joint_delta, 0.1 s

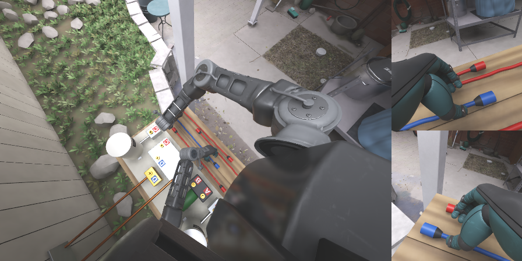R joints 65 27 -121 71 -129 80 6, 509 -322 62, 35 -13 -93, -34 -94 0, 34, tips 15 23 124, 24 71 125, 6 71 125, -10 40 66. L joints 22 -1 -81 72 64 -62 -43, 143 -178 62, -36 13 -93, 35 94 0, 34, tips 15 -22 125, 24 -71 125, 6 -71 126, -10 -40 66. Torso joints 485. Base. Camera 185 -46 901, 15 -28 -95, -88 -48 0

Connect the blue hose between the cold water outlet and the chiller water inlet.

R478468507417509471469501t500499500i500500500m500500500r500500499 L480507487494491518485501t500500500i500500500m501500500r500501500 B500500500
